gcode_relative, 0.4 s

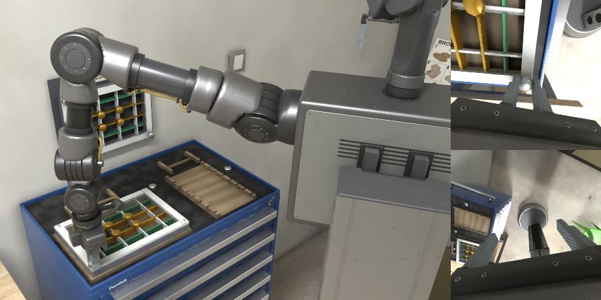R 490 12 497, 0 0 -100, 0 -100 0, 110. L -49 633 47, 1 1 -100, -67 -75 -2, 23. Base. Camera -797 114 850, 85 22 -49, 26 -96 3

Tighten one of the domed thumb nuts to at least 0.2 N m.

T2 G91 G1 X2.8 Y0.7 Z-1.0 A-0.3 B-0.4 C-0.9 S0.0
